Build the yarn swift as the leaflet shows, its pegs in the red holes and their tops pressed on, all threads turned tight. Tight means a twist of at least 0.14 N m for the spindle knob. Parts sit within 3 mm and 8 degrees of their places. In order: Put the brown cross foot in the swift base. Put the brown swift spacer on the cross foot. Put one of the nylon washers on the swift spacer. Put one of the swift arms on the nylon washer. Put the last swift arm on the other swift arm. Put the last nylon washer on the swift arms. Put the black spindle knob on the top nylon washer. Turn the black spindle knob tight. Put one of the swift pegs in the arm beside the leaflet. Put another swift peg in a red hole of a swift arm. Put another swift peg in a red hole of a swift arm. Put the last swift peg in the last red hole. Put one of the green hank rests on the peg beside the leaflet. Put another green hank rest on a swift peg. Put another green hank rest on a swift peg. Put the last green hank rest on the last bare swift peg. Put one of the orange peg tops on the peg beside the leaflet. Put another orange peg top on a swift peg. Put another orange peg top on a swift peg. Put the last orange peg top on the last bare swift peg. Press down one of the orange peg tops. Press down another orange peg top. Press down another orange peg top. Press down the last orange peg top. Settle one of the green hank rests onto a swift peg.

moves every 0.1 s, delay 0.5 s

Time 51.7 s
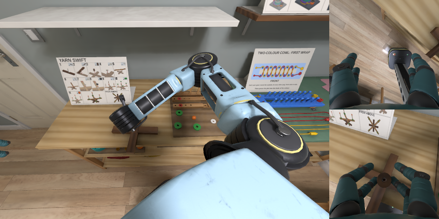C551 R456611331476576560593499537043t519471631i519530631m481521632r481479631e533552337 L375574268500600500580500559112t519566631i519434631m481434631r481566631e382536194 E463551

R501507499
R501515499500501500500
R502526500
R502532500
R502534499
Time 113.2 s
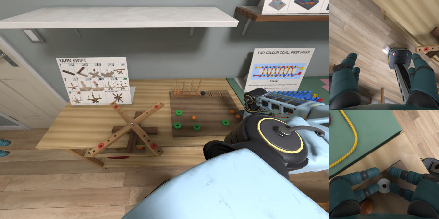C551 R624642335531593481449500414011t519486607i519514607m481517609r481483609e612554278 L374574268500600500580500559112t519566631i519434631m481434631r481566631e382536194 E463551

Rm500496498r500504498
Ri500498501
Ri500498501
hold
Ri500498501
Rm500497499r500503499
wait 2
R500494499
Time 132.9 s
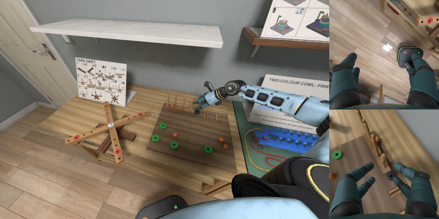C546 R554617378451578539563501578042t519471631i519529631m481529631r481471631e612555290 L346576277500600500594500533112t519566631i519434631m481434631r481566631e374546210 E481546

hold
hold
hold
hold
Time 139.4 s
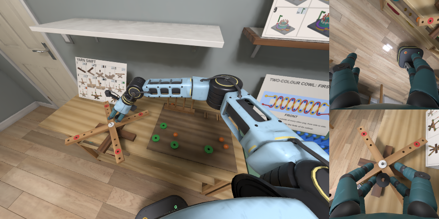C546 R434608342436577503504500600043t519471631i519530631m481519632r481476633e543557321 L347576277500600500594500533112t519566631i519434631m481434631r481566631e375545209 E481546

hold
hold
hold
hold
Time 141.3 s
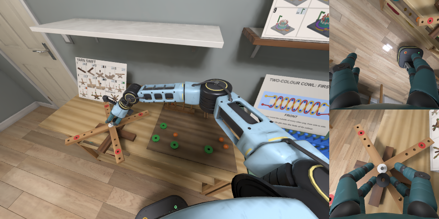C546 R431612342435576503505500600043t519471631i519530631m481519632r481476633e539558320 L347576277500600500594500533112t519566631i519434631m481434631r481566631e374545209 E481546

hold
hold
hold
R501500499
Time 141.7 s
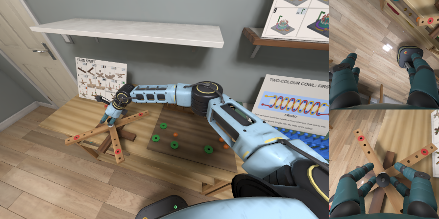C546 R424613342436576503505500600043t519471631i519530631m481519632r481476633e533560318 L347576277500600500594500533112t519566631i519434631m481434631r481566631e375545210 E481546

R501502498
R501504498
R502506498
R502506499
hold
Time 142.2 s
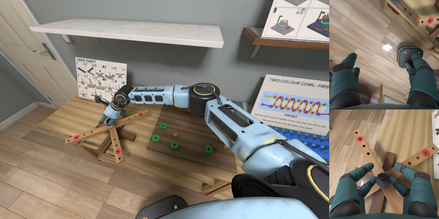C546 R423614342435576503505500600043t519471631i519530631m481519632r481476633e532560318 L347576277500600500594500533112t519566631i519434631m481434631r481566631e374545209 E481546

hold
hold
Rm500499500r500506499
Rm500499500r500499500
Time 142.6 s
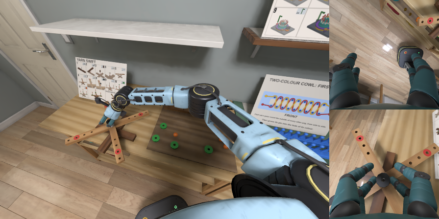C546 R423615341435576503505500600043t519471631i519530631m481519632r481476633e532561318 L347576277500600500594500533112t519566631i519434631m481434631r481566631e374545209 E481546

Rt500498500i500502500m500502500r500498500
Rt500495500i500505500m500503500r500495500
R501500499t500498500i500502500m500503499
Rt500501500i500499500m500504499r500496499
Rm500508499r500494498
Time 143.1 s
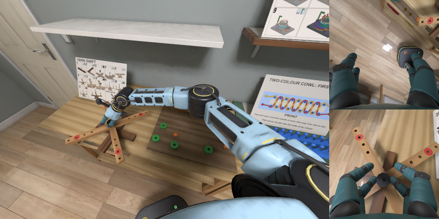C546 R423616341435576503505500600043t519471631i519530631m481521632r481475633e532561318 L347576277500600500594500533112t519566631i519434631m481434631r481566631e374545210 E481546

Rr500497498
hold
Rm500502500r500501499
hold
hold
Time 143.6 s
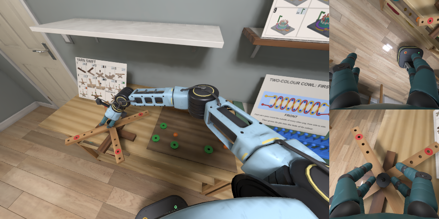C546 R423616341435576503505500600047t519469631i519532631m481524632r481471633e532561318 L347576277500600500594500533112t519566631i519434631m481434631r481566631e374545209 E481546

R501491499
R501483499
R501473499
R502467499
R502464500
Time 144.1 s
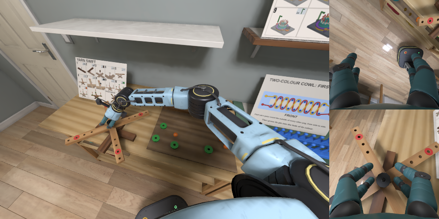C546 R423616341435576503505500600045t519470631i519530631m481530631r481469631e532561318 L347576277500600500594500533112t519566631i519434631m481434631r481566631e374545209 E481546

R502466499
hold
R501491499
hold
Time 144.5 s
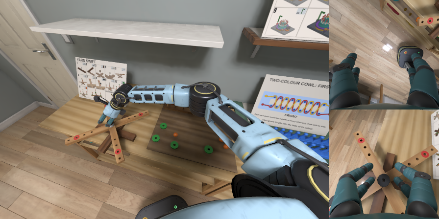C546 R423609341435576503505500600045t519470631i519530631m481530631r481470631e532558319 L347576277500600500594500533112t519566631i519434631m481434631r481566631e374545209 E481546

hold
hold
hold
B500502498
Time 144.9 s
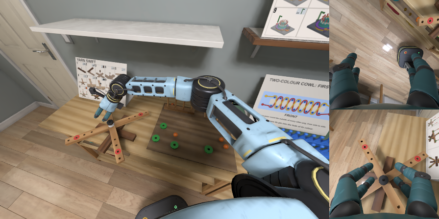C546 R423601341435576503505500600045t519470631i519530631m481530631r481470631e533554319 L347576277500600500594500533112t519566631i519434631m481434631r481566631e374545210 E481546

B500508494
B501517487
B501526479
B502534472
B503541466
B503547462
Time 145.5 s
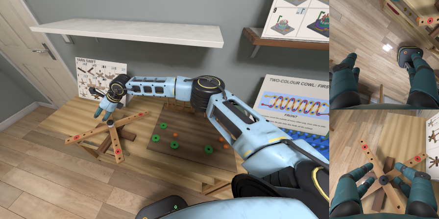C546 R423601341435576503505500600045t519470631i519530631m481530631r481470631e532554319 L346576277500600500594500533112t519566631i519434631m481434631r481566631e373545209 E481546

B503552458
B504555455
B504557453
B504558452
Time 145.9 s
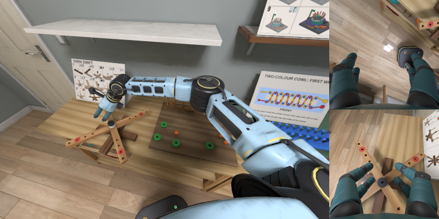C546 R423601341435576503505500600045t519470631i519530631m481530631r481470631e531554318 L346576277500600500594500533112t519566631i519434631m481434631r481566631e371545211 E481546

B504557453
B504555455
B504551458
B503546462
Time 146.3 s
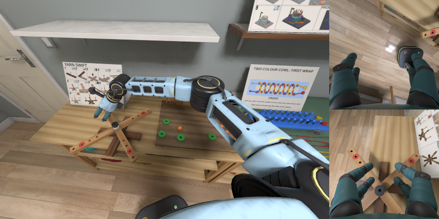C546 R423601342435576503505500600045t519470631i519530631m481530631r481470631e531554318 L346576277500600500594500533112t519566631i519434631m481434631r481566631e371545211 E481546

B502540468
B502532474
B501524480
B501516487
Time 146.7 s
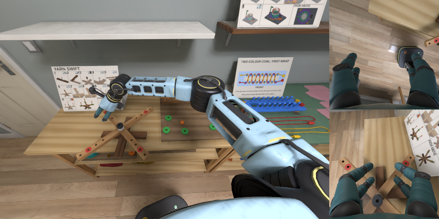C546 R423601342435576503505500600045t519470631i519530631m481530631r481470631e532554318 L347576277500600500594500533112t519566631i519434631m481434631r481566631e372545211 E481546

hold
hold
hold
hold
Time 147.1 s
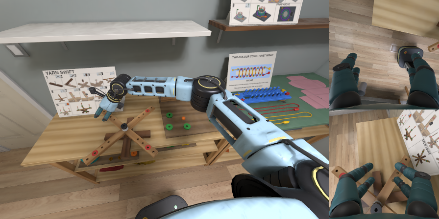C546 R424601342435576503505500600045t519470631i519530631m481530631r481470631e534554319 L347576277500600500594500533112t519566631i519434631m481434631r481566631e374545210 E481546

hold
hold
hold
hold
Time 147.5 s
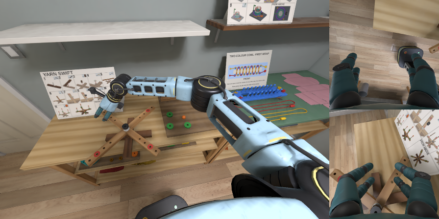C546 R423601342435576503505500600045t519470631i519530631m481530631r481470631e533554319 L347576277500600500594500533112t519566631i519434631m481434631r481566631e374545209 E481546

hold
R510499496500500498500t500505500i500495500m500494500r500505500
R518499494500500496500
R526499492500499490500t500505500i500495500r500505500
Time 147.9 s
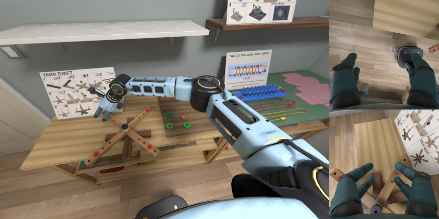C546 R423601341435576503505500600045t519470631i519530631m481530631r481470631e533554319 L347576277500600500594500533112t519566631i519434631m481434631r481566631e375545210 E481546

R529499491499499486500t500504500i500495500m500496500r500505500
R529500491499498481500t500507498i500490497m500489497r500510497
R527500491499498478500t500502500i500498500m500498500r500503500
R526501491499498476500
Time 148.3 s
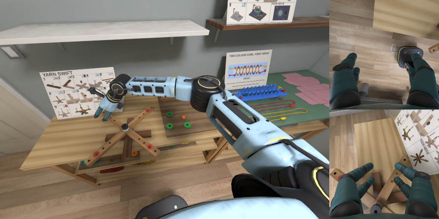C546 R424601341436577503505500600040t519472631i519528631m481528631r481471631e535553319 L347576277500600500594500533112t519566631i519434631m481434631r481566631e374545209 E481546

R526501491499498476500
R526503491499498475500
R524506491499498476500m500501500r500499500
R520512493500498477500
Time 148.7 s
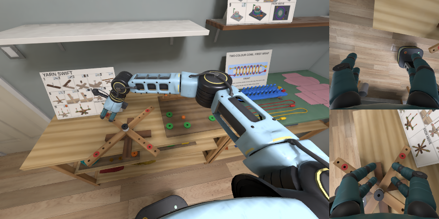C546 R434602338449586502503499600026t519479630i519521630m481520630r481479630e536548320 L347576277500600500594500533112t519566631i519434631m481434631r481566631e374545209 E481546

R514519494500498479500
R509524496500499484500
R506526497500499489500
R504522498
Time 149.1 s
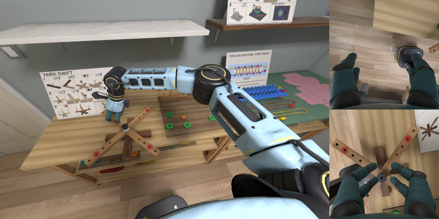C546 R442603336474597500501500600029t519477631i519523631m481522631r481478631e531544318 L347576277500600500594500533112t519566631i519434631m481434631r481566631e374545210 E481546

R503517499
R502513499 L502499499
R501511499
R501510499
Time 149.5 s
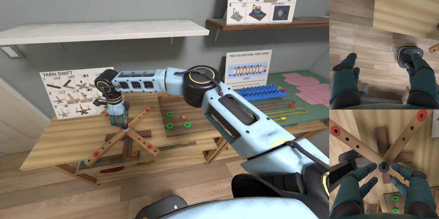C546 R447610334496600499499501600029t519477631i519523631m481523631r481477631e523547315 L347576277500600500594500533112t519566631i519434631m481434631r481566631e374545210 E481546

R501509499
R501506499
hold
hold
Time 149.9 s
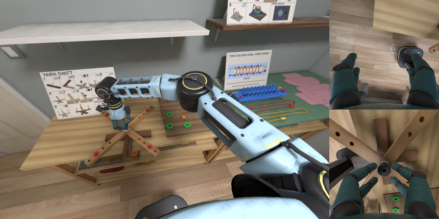C546 R448616334500600500499500600029t519477631i519523631m481523631r481477631e521549314 L347576277500600500594500533112t519566631i519434631m481434631r481566631e374545209 E481546

R502500499
hold
hold
Rt500512500i500488500m500488500r500512500
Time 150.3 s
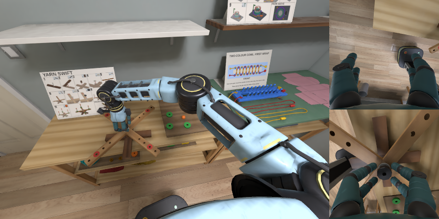C546 R448619334500600500499500600029t519477631i519523631m481523631r481477631e521551314 L347576277500600500594500533112t519566631i519434631m481434631r481566631e374545209 E481546

hold
Rt500504500i500496500m500497500r500503500
Rt500507496i500488495m500489495r500511495
Rt500513493i500478489m500480490r500520490
Rt500510495i500483492m500485493r500515493
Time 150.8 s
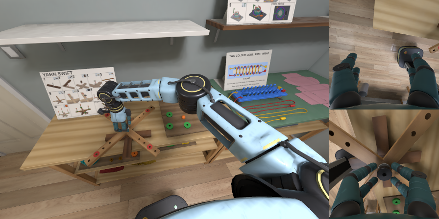C546 R448619334500600500499500600025t519480631i519521631m481521631r481479631e521551314 L347576277500600500594500533112t519566631i519434631m481434631r481566631e374545209 E481546

R502500499t500513494i500479489m500482491r500519491
Rt499515493i500475487m500479488r500522488
R502500499t499516493i500474486m500477487r500523487
Rt499515493r500523487
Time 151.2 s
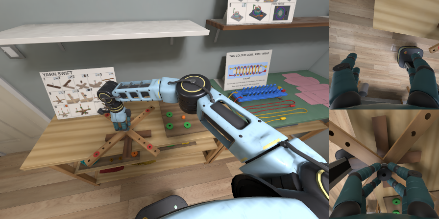C546 R448619334500600500499500600009t519488630i519513630m481510629r481489629e521551314 L347576277500600500594500533112t519566631i519434631m481434631r481566631e374545209 E481546

R501500499t499515493i500474486
Ri500475486
R502501499m500479488r500521488
hold
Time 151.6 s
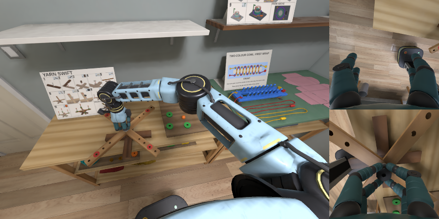C546 R448619334500600500499500600004t519490629i519511630m481508628r481491629e521551314 L347576277500600500594500533112t519566631i519434631m481434631r481566631e374545209 E481546

Rt499514494i500476488m500480489r500520489
Rt499516492i500473484m500477486r500523486
R502500499500513500500t499518491i500471482m500474484r500526484
R502501499500535500500t499519489i500468479m500472481r500528481
R502500499500555500500t499519490i500469480m500473482r500528482
R501500499500566500500t499518490i500470481m500474483r500526483
R501500499500570500500t498517491i500471482m500475484r500525484
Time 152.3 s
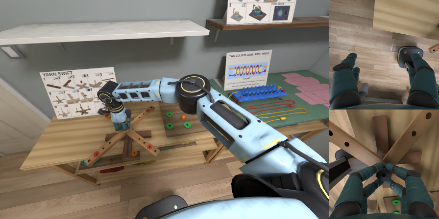C546 R448619334500600500499500600004t519491629i519511630m481507628r481492629e521551314 L347576277500600500594500533112t519566631i519434631m481434631r481566631e374545210 E481546

R501500499500570500500t498516492i500472483m500476485r500525485
R501500499500571500500
R501501500500571500500t498515492i500473484m500477486r500523486
R501501500500571500500i500474485m500478487
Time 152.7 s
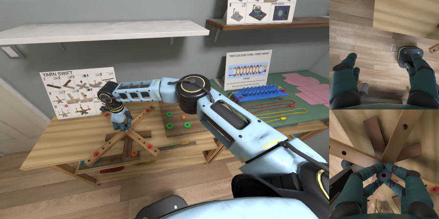C546 R448620334500600500548500588001t520492628i519510629m481506628r481493628e521550314 L347576277500600500594500533112t519566631i519434631m481434631r481566631e374545210 E481546

R502500500500571500500t498514493r500522487
R502500500500571500500i500475486m500479487
R502501500500571500500
R502501500500571500500
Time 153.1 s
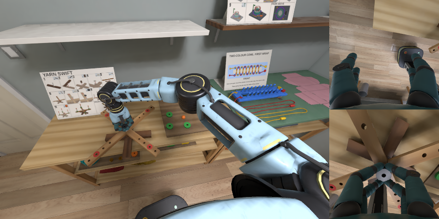C546 R448620334500600500594500534001t520492629i519510629m481506628r481492628e521550314 L347576277500600500594500533112t519566631i519434631m481434631r481566631e374545210 E481546

R502501500500571500500
R502500500500571500500i500476486m500480488r500521488
R502500500500571500500
R503500500500571500500
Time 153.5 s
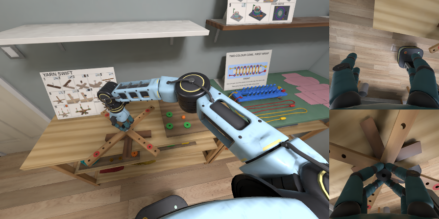C546 R448620334500600500589500454002t520492629i519510629m481506628r481492628e521549314 L347576277500600500594500533112t519566631i519434631m481434631r481566631e374545210 E481546

R503501500500571500500
R503501500499571500500
R503500499499571500500
R503500499500571500500
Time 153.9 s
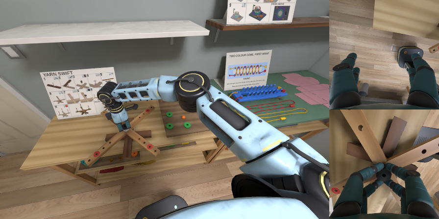C546 R448620334500600500527500404002t520492629i519510629m481506628r481492629e520548313 L347576277500600500594500533112t519566631i519434631m481434631r481566631e375545210 E481546

R503500499500571500500
R502501499500559500500
R502501499500537500500
hold
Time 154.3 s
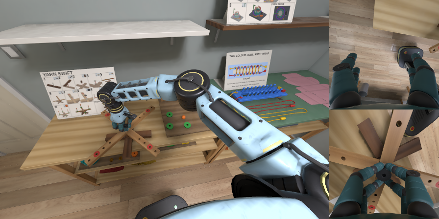C546 R448620334500600500447500415002t520492629i519510629m481507628r481492629e520547313 L347576277500600500594500533112t519566631i519434631m481434631r481566631e375545210 E481546

hold
hold
hold
R502499499500500500500
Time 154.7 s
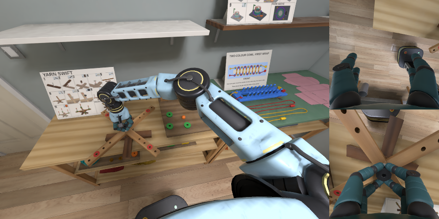C546 R448620334500600500403500475002t520492629i519510629m481507628r481492629e519545312 L347576277500600500594500533112t519566631i519434631m481434631r481566631e375545210 E481546

hold
hold
hold
Rt499513494i500476487
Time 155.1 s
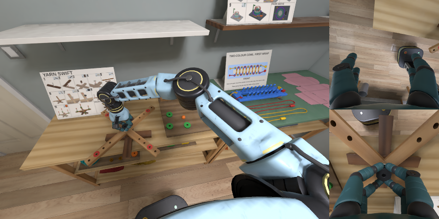C546 R448620334500600500401500484002t520492629i519510629m481507628r481492629e519545312 L347576277500600500594500533112t519566631i519434631m481434631r481566631e374545209 E481546

Rt499509496i500482491m500485492r500515492
Rt499497500i500496498m500500499r500501499
Rt499488502i500509501m500513502r500488502
Rt499486502i500512501m500516502r500486502
Rt499486502i500513501m500517503r500485502
R501500499t499493501i500510501m500514502r500489502
Rt499499500i500503500m500504501r500496501
Rm500499500r500501500
R502498499500493500500i500498500r500502500
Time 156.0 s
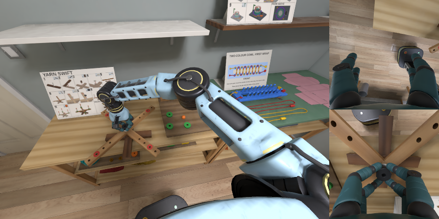C546 R448620334500600500401500483017t519482630i519516630m481515630r481485630e519545312 L347576277500600500594500533112t519566631i519434631m481434631r481566631e374545209 E481546

R503496499500485501500t500501500
R503496499500469501500
R502497499500453500500m500499500
R501498499500441500500
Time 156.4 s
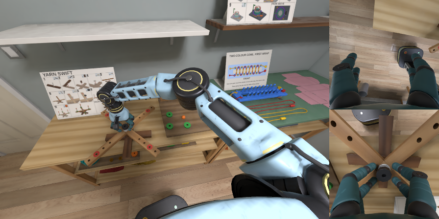C546 R447620334500600500401500483031t518477631i519524631m481525631r481476631e519545312 L347576277500600500594500533112t519566631i519434631m481434631r481566631e374545209 E481546

R501499499500435500500
R501500499500434500500
R502500499500434500500
R502499499501434500500
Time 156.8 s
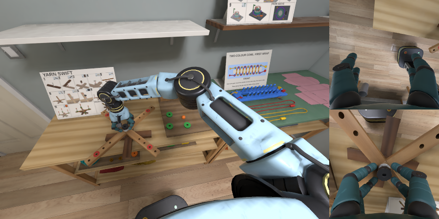C546 R448619334500600500411500455029t518477631i519522631m481523631r481477631e520545313 L347576277500600500594500533112t519566631i519434631m481434631r481566631e374545209 E481546

R502499499501434500500
R501499499500433500500
R501500499500433500500
R501500499500433500500
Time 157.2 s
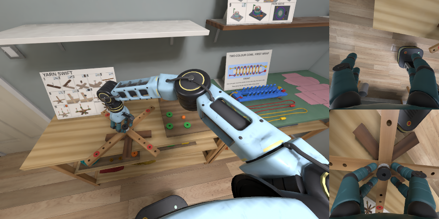C546 R448619334500600500467500406029t518478631i519522631m481523631r481477631e520547313 L347576277500600500594500533112t519566631i519434631m481434631r481566631e374545209 E481546

R502499500500434501500
R502499499500434501500
R502499499500434500500
R501500499501433500500
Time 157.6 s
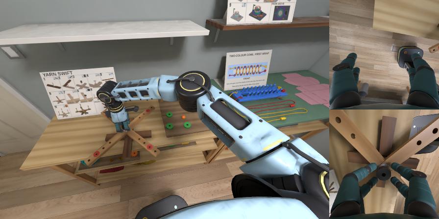C546 R448619334500600500542500409029t518478631i519522631m481523631r481477631e521549313 L347576277500600500594500533112t519566631i519434631m481434631r481566631e374545209 E481546

R501500499500433500500
R501499499500433500500
R502499500500434501500
R502499499500434501500
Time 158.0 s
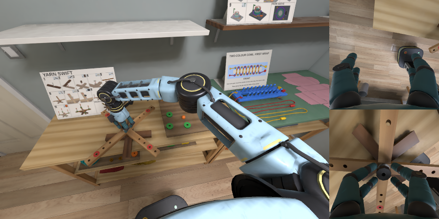C546 R448619334500600500597500474029t518478631i519522631m481523631r481477631e521550314 L347576277500600500594500533112t519566631i519434631m481434631r481566631e374545209 E481546

R502500499500434501500
R501500499500434500500
R501499500500433500500
R501499499500433500500
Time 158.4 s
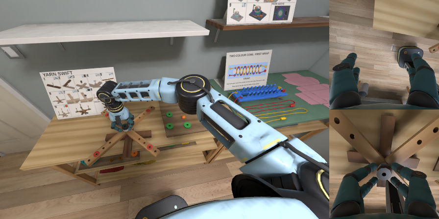C546 R448619334500600500591500541029t518478631i519522631m481523631r481477631e521551314 L347576277500600500594500533112t519566631i519434631m481434631r481566631e374545209 E481546

R502499499500433500500
R502500499500434500500
R502499500500434500500
R501499500500434501500
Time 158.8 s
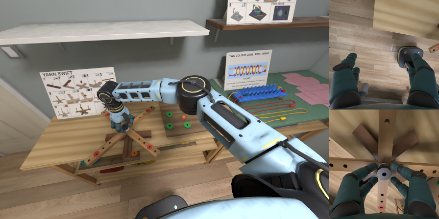C546 R448619334500600500537500593029t518478631i519522631m481523631r481477631e521552314 L347576277500600500594500533112t519566631i519434631m481434631r481566631e374545209 E481546

R501499499500435501500
R501500499500451500500
R502500499500472500500
hold
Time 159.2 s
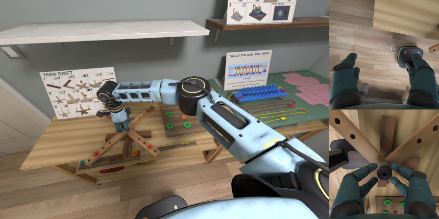C546 R448619334500600500452500588029t518478631i519522631m481523631r481477631e522553314 L347576277500600500594500533112t519566631i519434631m481434631r481566631e374545209 E481546

hold
hold
hold
Rt500509500i500491500m500490500r500510500
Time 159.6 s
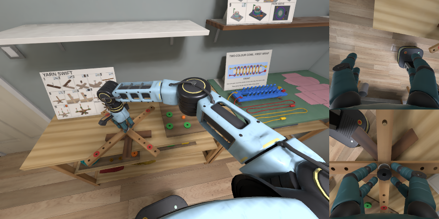C546 R448619334500600500415500552029t518478631i519522631m481523631r481477631e522553314 L347576277500600500594500533112t519566631i519434631m481434631r481566631e374545209 E481546

Rt500505499i500493498m500492498r500508498
Rt500502500i500498500m500497500r500503500
Rt500505500i500496500m500498500r500505500
Rt500504501i500497501m500501501
Rt500505500
Rt501500500i500496500r500504500
